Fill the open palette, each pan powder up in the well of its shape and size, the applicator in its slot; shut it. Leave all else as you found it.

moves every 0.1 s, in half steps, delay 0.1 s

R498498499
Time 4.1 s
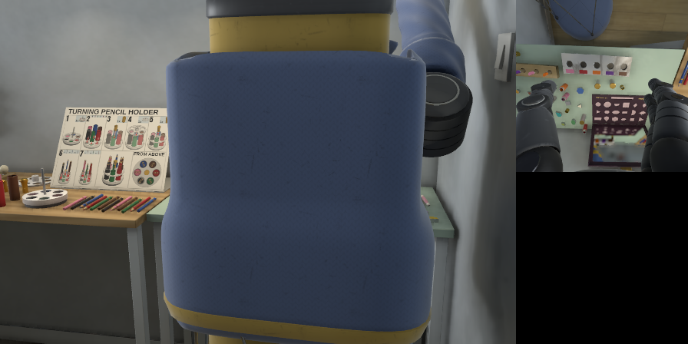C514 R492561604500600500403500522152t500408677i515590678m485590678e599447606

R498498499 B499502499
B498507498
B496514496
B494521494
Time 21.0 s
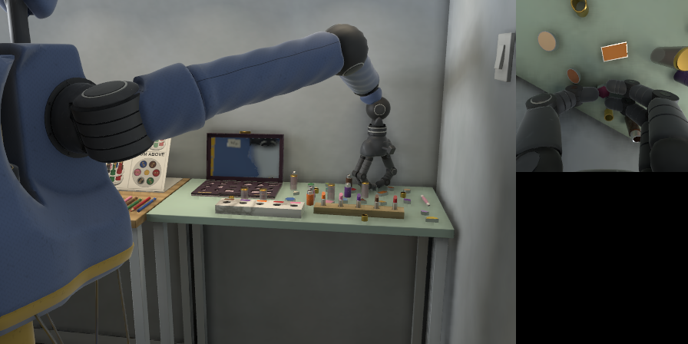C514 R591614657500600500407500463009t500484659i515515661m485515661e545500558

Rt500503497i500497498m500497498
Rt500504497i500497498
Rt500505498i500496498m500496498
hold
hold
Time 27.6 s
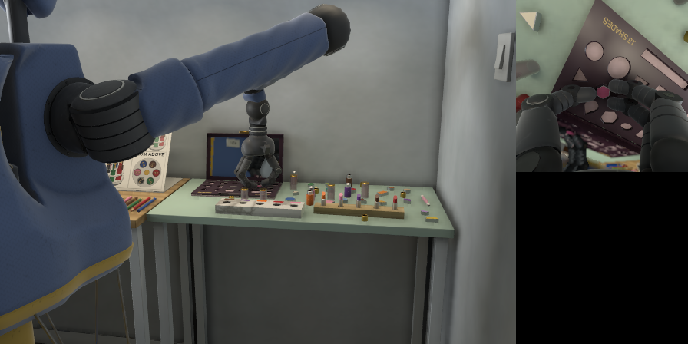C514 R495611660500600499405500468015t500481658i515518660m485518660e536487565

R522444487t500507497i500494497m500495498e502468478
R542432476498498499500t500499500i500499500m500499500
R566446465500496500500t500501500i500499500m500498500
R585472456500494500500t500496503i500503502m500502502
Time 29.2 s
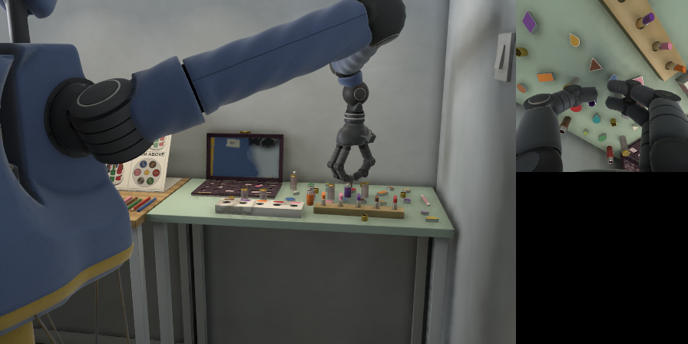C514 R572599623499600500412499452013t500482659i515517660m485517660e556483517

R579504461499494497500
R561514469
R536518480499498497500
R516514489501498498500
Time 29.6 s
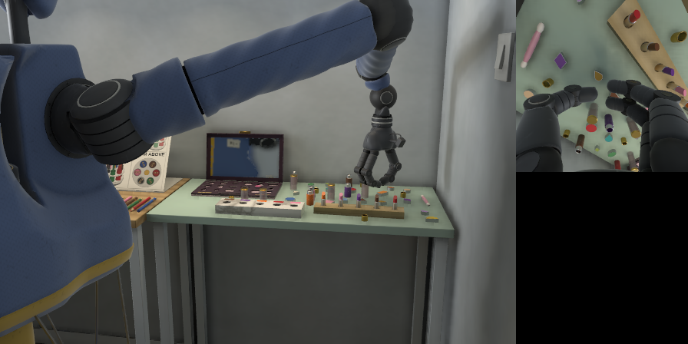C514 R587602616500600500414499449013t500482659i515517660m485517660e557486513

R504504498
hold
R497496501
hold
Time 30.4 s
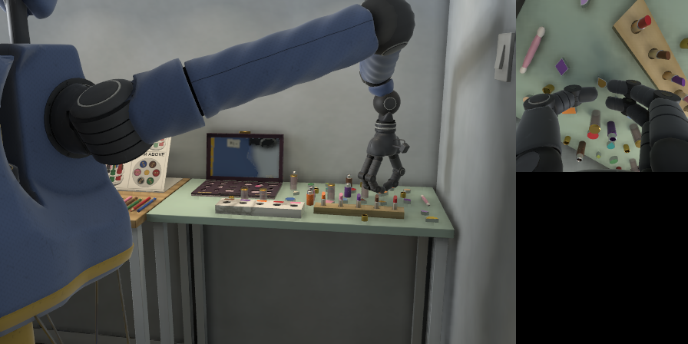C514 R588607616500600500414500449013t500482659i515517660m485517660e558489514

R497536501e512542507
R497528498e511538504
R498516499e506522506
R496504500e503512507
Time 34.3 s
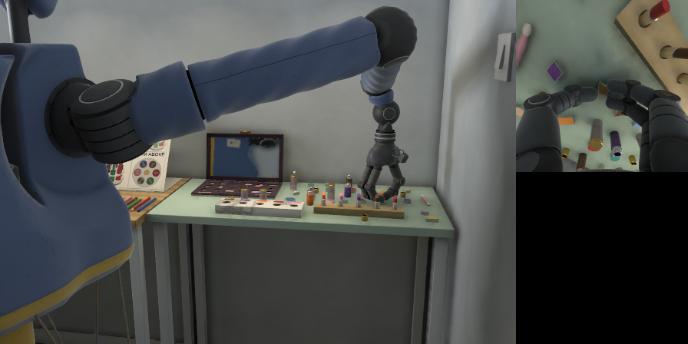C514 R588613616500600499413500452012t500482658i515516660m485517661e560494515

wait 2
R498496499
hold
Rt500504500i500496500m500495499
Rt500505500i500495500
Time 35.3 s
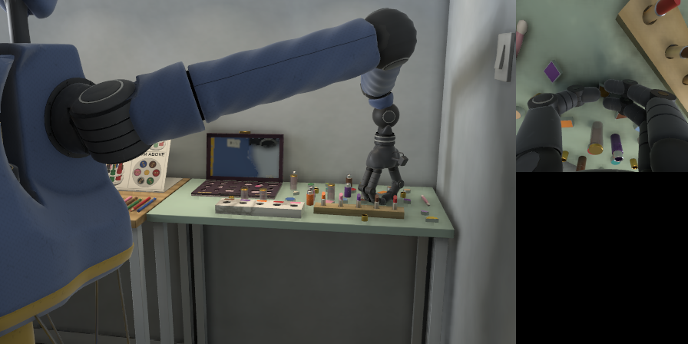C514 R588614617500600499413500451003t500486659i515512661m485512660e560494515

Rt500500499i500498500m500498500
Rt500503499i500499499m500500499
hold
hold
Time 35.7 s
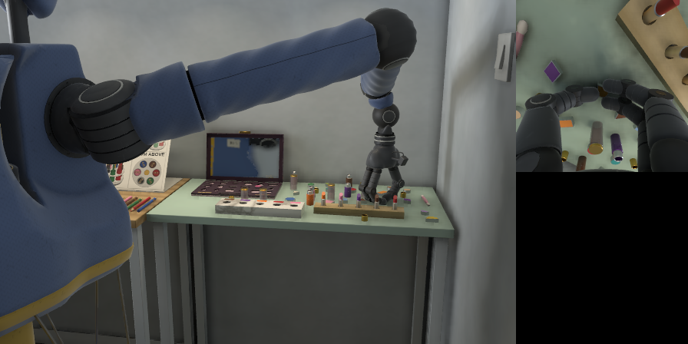C514 R588614617500600499413500451003t500485659i515511661m485511660e560494515

R496486500
R491470499
R476444504500494500500
R458426512500484500500
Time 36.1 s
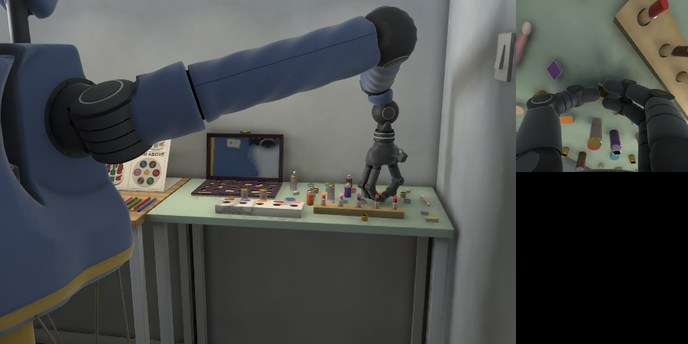C514 R586608617500600500414500450003t500485659i515511661m485511660e559492514

R436432520500476500500e487464511
R417448525500470500500e486466515
R407472526500466500500e488478523
R404490528499464502500e490488529
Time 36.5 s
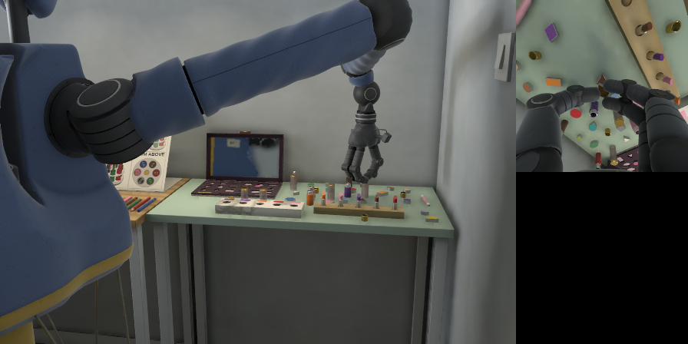C514 R570597622501600500426501432003t500485658i515511661m485511660e556484516

R401496529499462502500e489490533
R401496529499462502500e488490535
R401496529500462500500e487490537
R401498529500462500500e485490540
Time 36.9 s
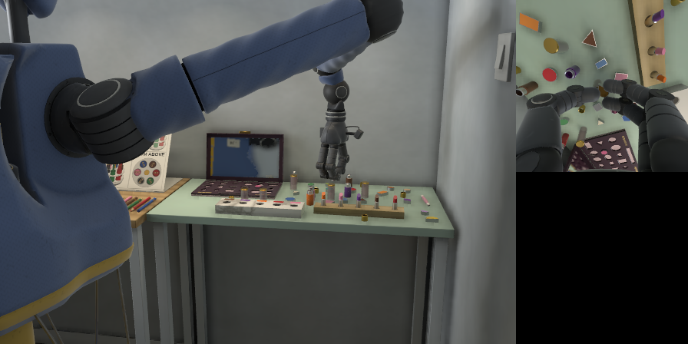C514 R548597628501600499449500414003t500485658i515511661m485511660e553480523

R401496529499464502500e484490542
R401496529501464503500e483492544
R401496529501462503500e479488546
R402498527499462502500
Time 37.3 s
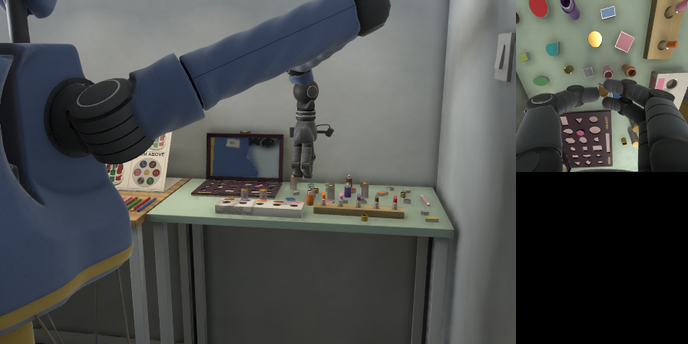C514 R527597634501600499476500403003t500485658i515511661m485511660e548476533

R401498529500462500500
R400498531500462500500
R399496528499464502500e470490557
R401496529501464503500e467488555
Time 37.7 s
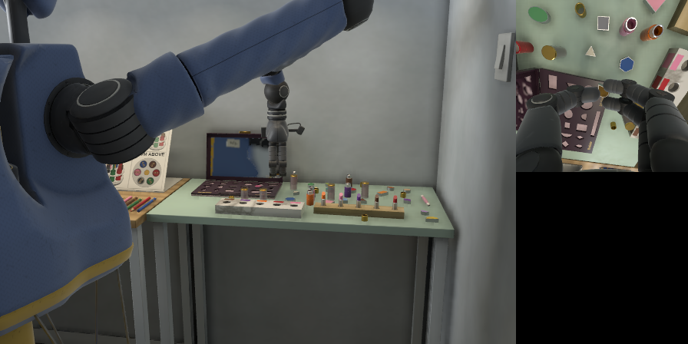C514 R505597641501600499504499400003t500485658i515511661m485511660e542473545

R401498529501462503500
R401498529500462500500
R403498530500464500500
R401498529499464502500e458492559
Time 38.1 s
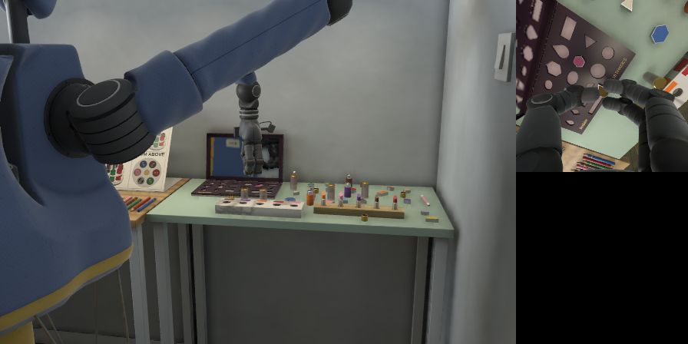C514 R483597647501600499532499405003t500485658i515511661m485511660e533471558

R401498529501462503500e453490558
R401498529502462501500
R404508528500464500500
R409520527500466500500
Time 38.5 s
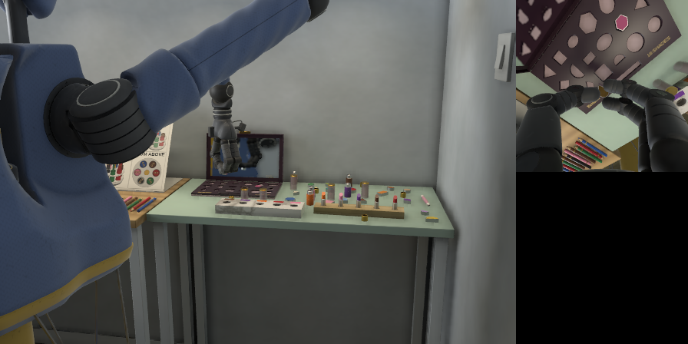C514 R462598653501600499558499418003t500485658i515511661m485511660e521468572

R424536522501472503500
R444544515501478503500e473526545
R469538509502488501500
R485524505500496500500
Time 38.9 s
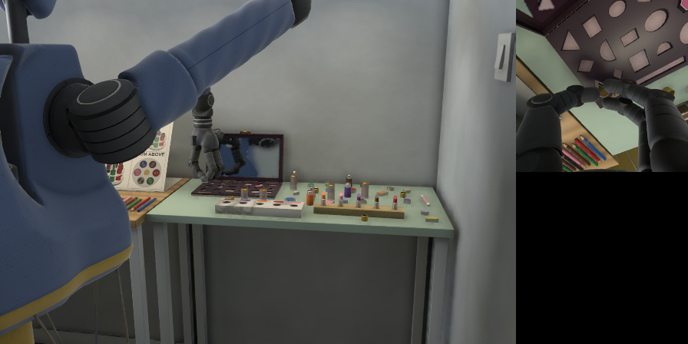C514 R449607657500600499571499429003t500485658i515511661m485511660e513472582

R494510499500498500500
hold
hold
hold
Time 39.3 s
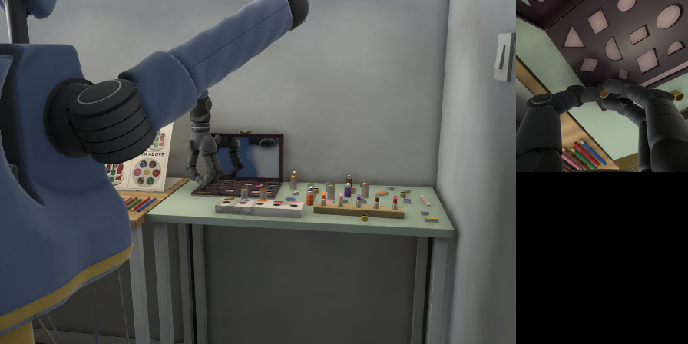C514 R449609657500600499571499430003t500485658i515511661m485511660e513473583

hold
hold
R500498500
hold
hold
R497498501
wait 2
R497502498503504499500
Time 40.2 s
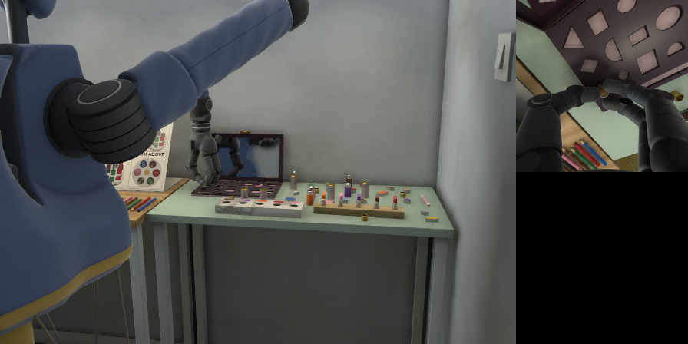C514 R449609657500600499571499430003t500485659i515511661m485511660e513473583

R495506497503508499500
R495508497
R497506498
R498506499
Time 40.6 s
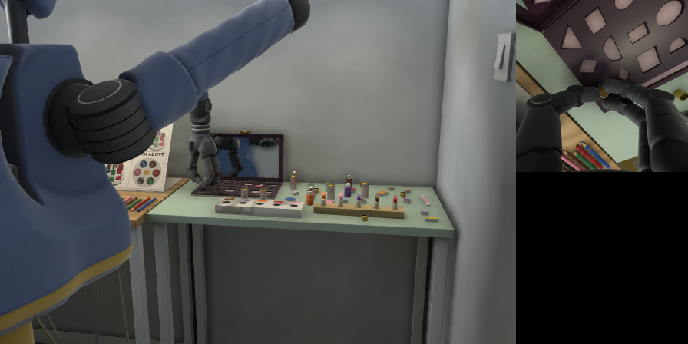C514 R448610657500600500569500427003t500485659i515511661m485511660e514475583

R497506501
R497506501
R498506499
hold
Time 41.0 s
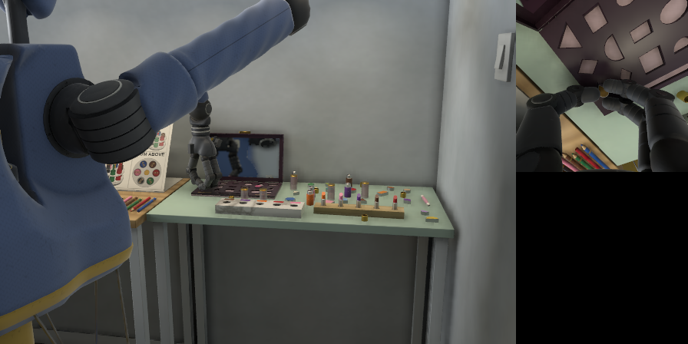C514 R448612657500600500569500427003t500485658i515511661m485511660e514476584

hold
hold
hold
Rt500501500i500500499m500501500
Rt500498500i500503499m500503500
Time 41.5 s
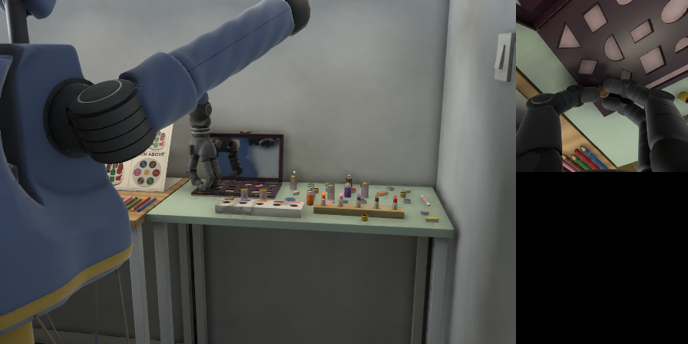C514 R448612657500600500569500427003t500485658i515511661m485511660e514476584

Rt500496500i500506499m500505500
Ri500506500m500505500
Ri500504500
hold
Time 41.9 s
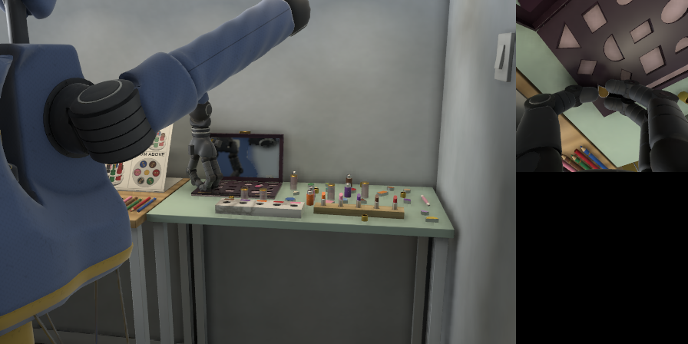C514 R449613657500600500569500427011t500482658i515516660m485516660e514476584

hold
hold
R497484501
R499466497500502500500
R511440493500506500500
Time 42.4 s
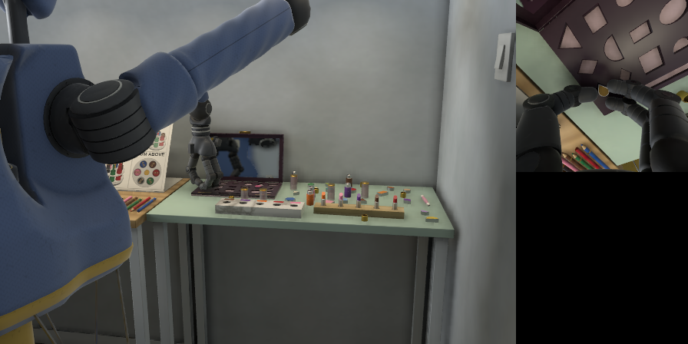C514 R449609657500600500568500427013t500482658i515517660m485517660e514474583

R527416486500510500500e514454457
R550404474500518500500e527448437
R570404465500526500500
R589424458500532500500
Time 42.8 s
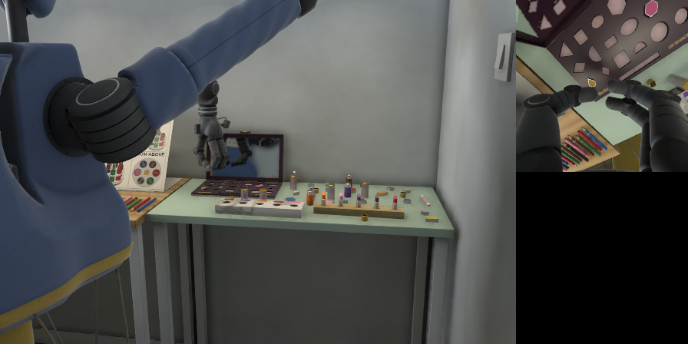C514 R460590652500600501558501418013t500482658i515517660m485517660e521463568

R597448456498534499500
R602474454498536499500e551500423
R602490454498538499500e550508425
R602496452498538499500e552516426
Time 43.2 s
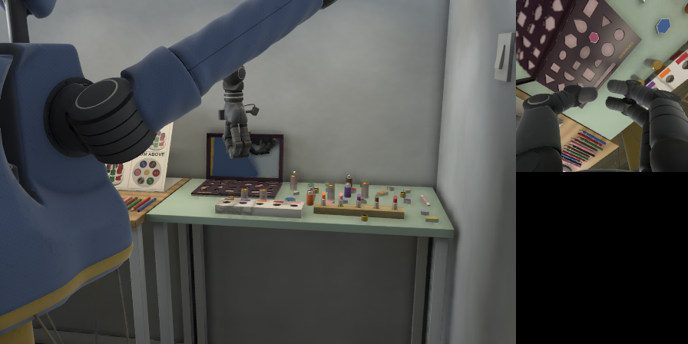C514 R483583642500600501533501406013t500482658i515517660m485517660e533463550

R601498453498536499500e548518428
R602496454500536500500e544520426
R601496453498536499500e541520429
R602496452498536499500e538522429
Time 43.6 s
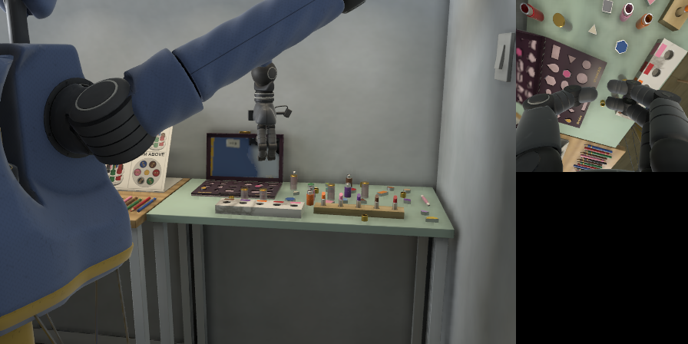C514 R506583632500600500506500400013t500482658i515517660m485517660e543466533

R601498453499536497500e534522432
R602500454499536497500e530522434
R601496456500536500500e528524438
R602496454498536499500e526524438
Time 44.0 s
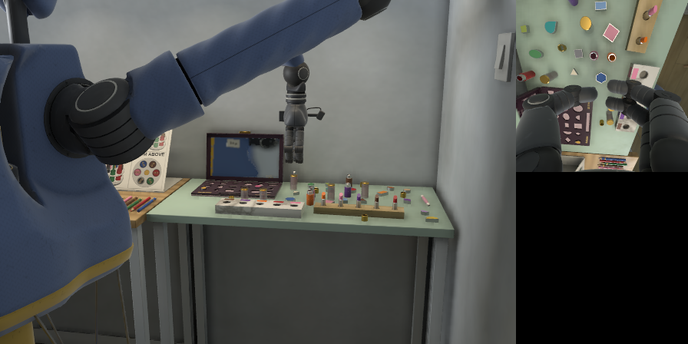C514 R529583622499600500478500402013t500482658i515517660m485517660e550471517

R602496452499536497500e521522442
R601498453499536497500e519522446
R602496454499536497500e518524450
R602498454499536497500e515522455
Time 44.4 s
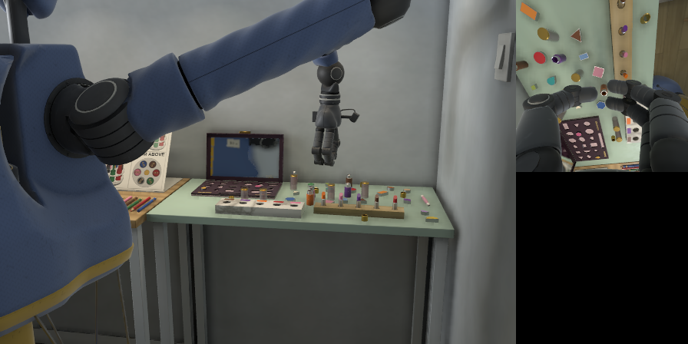C514 R553583612500600500453500412013t500482658i515517660m485517660e555476504

R602498454499538497500e513522459
R601496453500536500500e512522465
R601496453498536499500e509520470
R601494456499536497500e507518476
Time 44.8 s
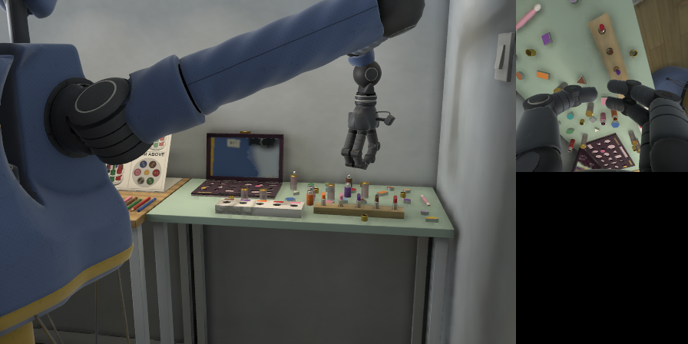C514 R576583602499600500430499429013t500482658i515517660m485517660e557480495

R599496457499536497500e507518481
R588496459499530497500e507516488
R575496466499526497500e506514494
R549496476499518497500
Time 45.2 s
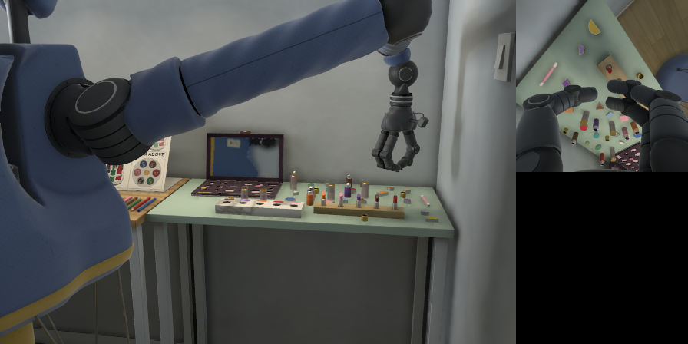C514 R596583593499600500415499448013t500482658i515517660m485517660e559483491

R529496487499512497500
R510494495
hold
R497496501
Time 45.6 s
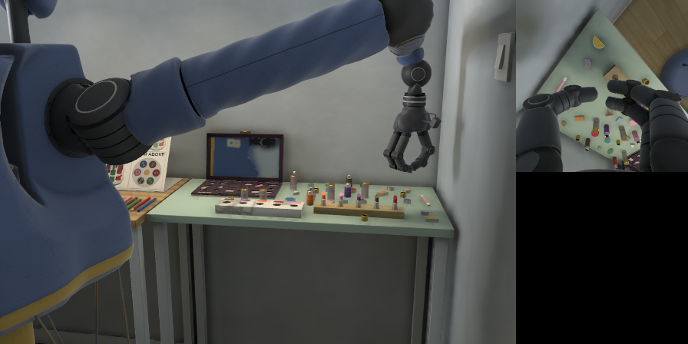C514 R600583591500600500412500452013t500482658i515517660m485517660e559483490

hold
hold
hold
R496496500
R496494500
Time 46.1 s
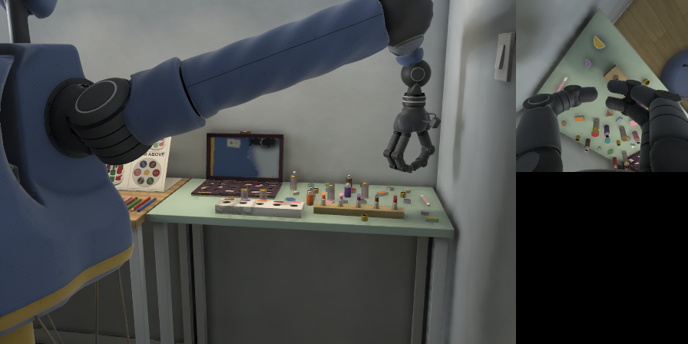C514 R600583592500600500412500452013t500482658i515517660m485517660e559483491

R496494500
hold
hold
hold
R498496496503508499500t500498500i500502500m500502500
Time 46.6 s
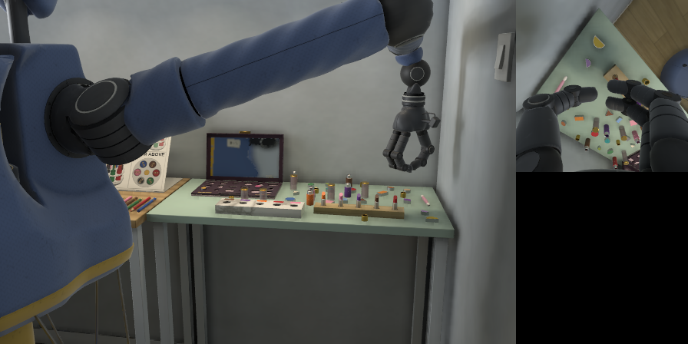C514 R600583592500600500412500452013t500482658i515517660m485517660e559483491

R495496492504518500500
R495498485507532500500
R494498480511546497500
R494498475514556499500e506532429
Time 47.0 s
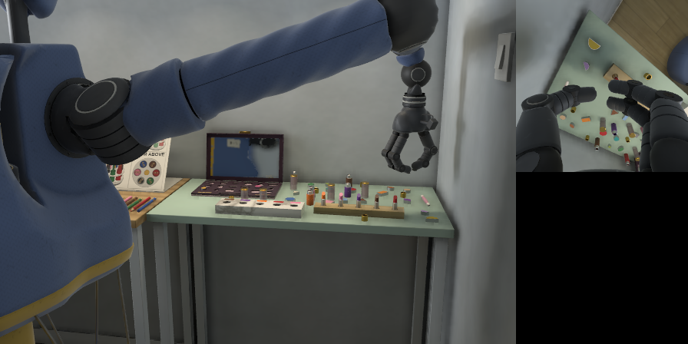C514 R600583589502600505404503474016t500480658i515519660m485519660e560487482

R494498471518564501500
R494496471520568505500
R494498471521568508500
R493498473520566510500e497548424
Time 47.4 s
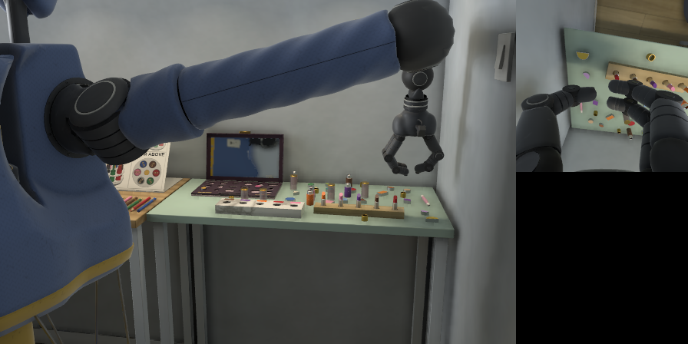C514 R599583583505598518403501524016t500480658i515519660m485519660e561497464

R493498473519566511500e495544431
R491496472518568513500e495548439
R493498473515566514500e494542448
R495498474510566515500e495530462
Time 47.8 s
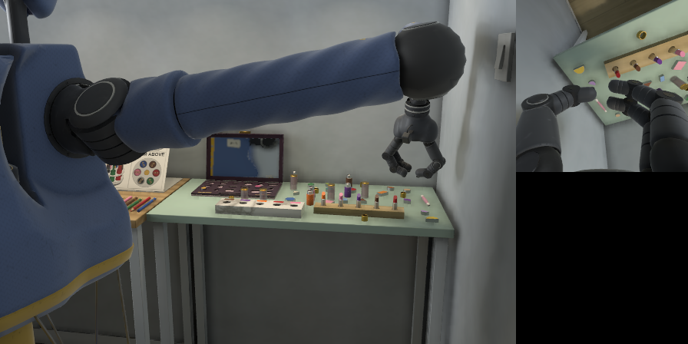C514 R599583577509596528428487568016t500480658i515519660m485519660e559506450

R495498474506566518500e497524475
R495496474502564520500e498514487
R493498473498566520500e499502497
R496496476494566517500e503494511
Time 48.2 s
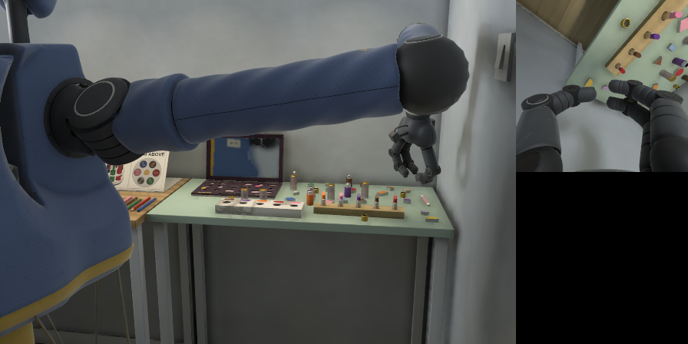C514 R598583571509596525472478593016t500480658i515519660m485519660e559509446

R498496480490562517500e504482524
R511502490487552513500e506466544
R526510504485540510500e508454563
R541530520482524506500e512454589
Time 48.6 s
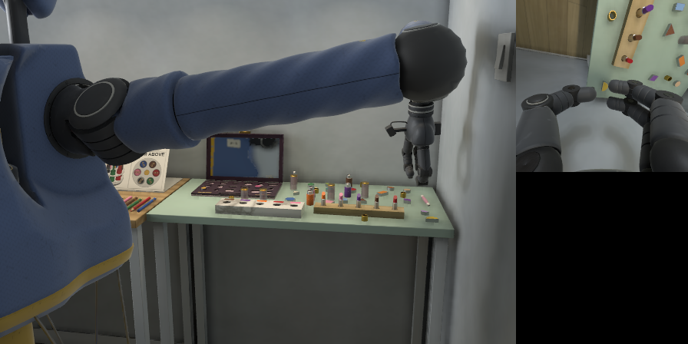C514 R601584569507599514513485598016t500480658i515519660m485519660e560502455

R553550532482510503500e514468604
R548566533485504502500e515488600
R537568524487500502500e512500584
R521550512493498500500e508506556
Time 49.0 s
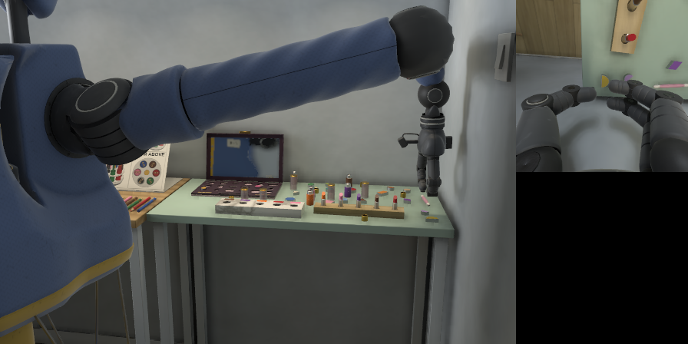C514 R611599575504600501518498598016t500480658i515519660m485519660e562497476

R506528506497500498500
R498510499
R497500501
hold
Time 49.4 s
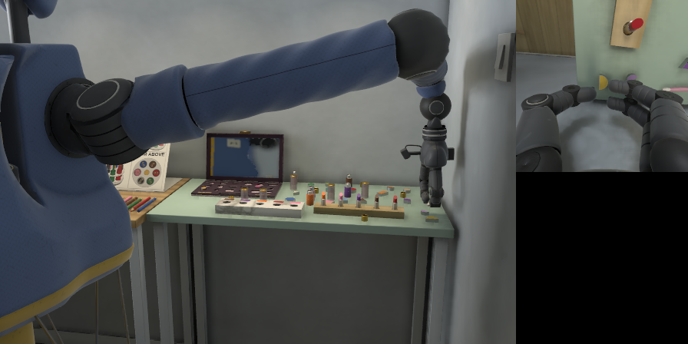C514 R612603576505600499518500598016t500480658i515519660m485519660e563498479

hold
R500516500500498500500
R503536499
R503544499500498500500
